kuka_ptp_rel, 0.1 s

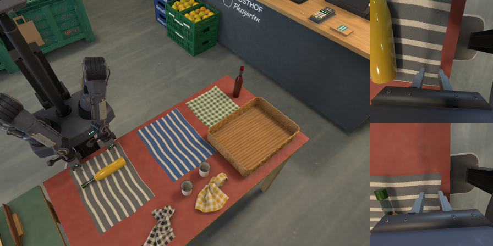R joints -31 47 -11 133 -48 14 161, 296 -91 23, 0 0 -100, -100 1 0, 34. L joints -25 45 -8 133 -57 16 -15, 302 105 23, 0 0 -100, -100 1 0, 34. Torso joints 538. Base. Camera 1118 1 1216, -47 36 -80, 62 78 -1

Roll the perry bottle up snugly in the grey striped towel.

R: PTP_REL {A1 -0.45, A2 0.56, A3 -0.72, A4 -0.15, A5 0.83, A6 -0.67, A7 -0.80}
L: PTP_REL {A1 -0.16, A2 0.52, A3 -0.34, A4 -0.24, A5 -0.26, A6 -0.39, A7 0.25}
